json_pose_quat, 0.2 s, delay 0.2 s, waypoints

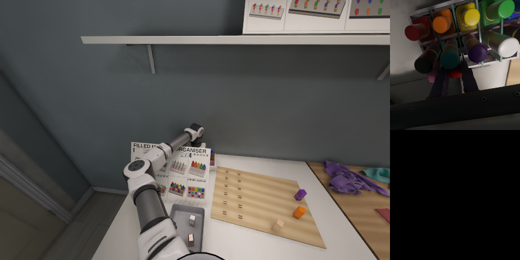R 838 62 81, 0 0 -100, -3 -100 0, 22. Base. Camera 258 9 712, 82 8 -57, 10 -99 0
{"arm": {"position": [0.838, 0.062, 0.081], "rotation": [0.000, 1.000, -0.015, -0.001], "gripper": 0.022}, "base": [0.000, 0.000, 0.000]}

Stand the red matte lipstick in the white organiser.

{"arm": {"position": [0.838, 0.062, 0.079], "rotation": [0.001, 1.000, -0.012, -0.002], "gripper": 0.000}}
